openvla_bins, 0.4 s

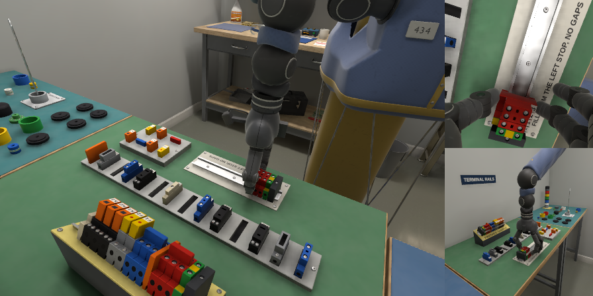R 74 66 589, -7 82 56, 30 -52 80, 61, tips 0 -38 177, 15 58 178, -15 34 178. Camera 418, 5 -83 -56

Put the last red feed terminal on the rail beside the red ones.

128 128 128 128 128 128 120 128 109 130 128 117 128 128 157 131
